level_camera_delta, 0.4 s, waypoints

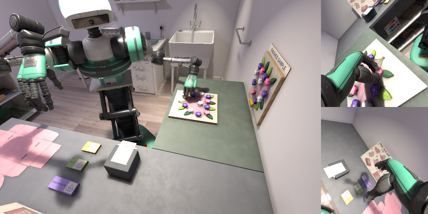R -380 276 408, 0 100 0, 19 0 -98, 96, tips 15 -12 123, 21 106 124, 4 106 125, -13 107 122, -28 104 102. L 143 609 827, -1 100 0, 42 0 91, 6, tips 15 -36 125, 24 -57 126, 7 -58 125, -10 -40 66, -21 -39 60. Base. Camera 667, -4 65 76, 100 7 0

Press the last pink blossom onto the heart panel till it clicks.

R500500500 L500516500500500500499t500500500i500500500m500500500r500500500l500500500 B500500500
